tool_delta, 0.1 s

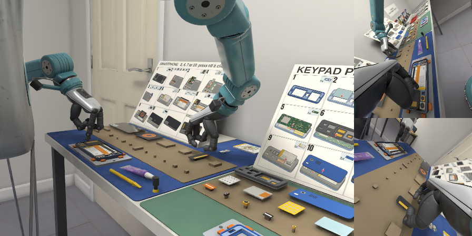R 73 228 736, -1 100 1, -63 -2 78, 16, tips 17 25 107, 17 68 108, 6 44 74. L -245 211 773, 0 100 0, -96 0 27, 0, tips 21 -44 81, 17 -48 125, 6 -44 74. Base. Camera 252, 1 19 98, 100 -4 0

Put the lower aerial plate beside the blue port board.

R500500500500500500499t500500500i500499499m500500500 L501500501500500500500t500500500i500500500m500500500 B500500500
